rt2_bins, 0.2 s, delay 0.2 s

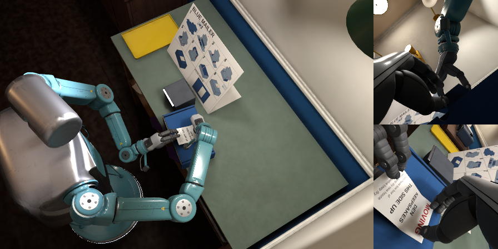R 575 -100 93, 12 -2 -99, 27 96 2, 36, tips 15 21 124, 21 71 125, 4 72 125. L 471 -85 109, 95 -14 -27, -27 4 -96, 16, tips 15 -30 124, 22 -61 126, 4 -61 125. Base. Camera 250 -521 1407, 21 33 -92, 86 -51 1

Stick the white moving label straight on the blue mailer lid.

0 119 130 128 128 128 128 159 128 128 128 129 130 127 128 128 128 128 128 128 128 128 128 213 128 128 128 128 128 128 128 128 128 128 128 128
